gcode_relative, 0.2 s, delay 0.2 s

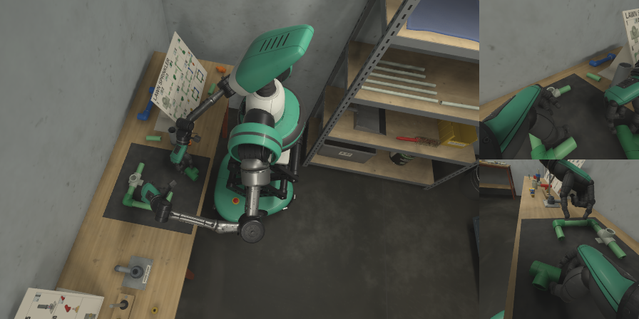R 331 203 23, -39 25 -88, 55 83 -1, 16, tips 15 25 124, 16 68 125, 6 44 69, -10 40 61, -21 40 55. L 415 332 99, -5 -51 -86, -97 25 -8, 23, tips 15 -20 124, 15 -74 125, 7 -43 74, -10 -40 66, -21 -39 59. Base. Camera 76 706 1305, 2 -43 -90, -98 -17 7

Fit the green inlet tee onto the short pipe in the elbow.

T1 G91 G1 X1.9 Y1.2 Z3.5 A0.0 B0.0 C0.0 S1.3
T1 M100 (middle) 0.0 0.0 -1.5
T1 M100 (little) -0.2 0.1 -1.3
T2 G91 G1 X-2.7 Y4.1 Z-0.3 A0.0 B0.0 C0.0 S23.7
